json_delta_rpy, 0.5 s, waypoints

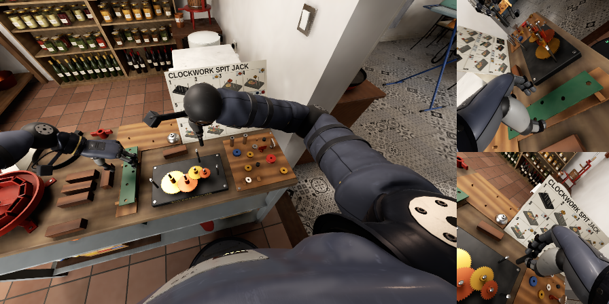R 477 -28 1023, 3 -1 -100, 100 3 3, 4, tips 15 37 124, 24 56 125, 7 56 125, -10 42 56, -22 42 51. L 515 273 890, 0 -3 -100, 1 100 -3, 62, tips 15 -8 124, 24 -85 125, 7 -85 126, -10 -40 66, -21 -39 60. Base. Camera 120 -20 1405, 55 -16 -82, -28 -96 0

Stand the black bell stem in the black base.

{"right": {"position": {"x": 7.4, "y": 25.1, "z": -22.9}, "rotation": {"roll": 0.5, "pitch": -0.1, "yaw": -4.0}, "grip": 0.00, "thumb": {"thumb_x": 0.8, "thumb_y": 13.7, "thumb_z": -4.9}, "index": {"index_x": -2.5, "index_y": -7.8, "index_z": -2.8}, "middle": {"middle_x": -0.5, "middle_y": -6.9, "middle_z": -3.1}, "ring": {"ring_x": -0.2, "ring_y": 0.2, "ring_z": -0.1}, "little": {"little_x": 0.5, "little_y": -0.4, "little_z": 0.1}}, "left": {"position": {"x": -0.3, "y": -0.5, "z": 0.3}, "thumb": {"thumb_x": 0.1, "thumb_y": -0.2, "thumb_z": 0.0}, "index": {"index_x": -0.1, "index_y": 0.2, "index_z": 0.8}, "middle": {"middle_x": 0.0, "middle_y": 0.1, "middle_z": 0.0}, "ring": {"ring_x": -0.1, "ring_y": -0.5, "ring_z": -0.2}, "little": {"little_x": 0.4, "little_y": -0.5, "little_z": -0.4}}}
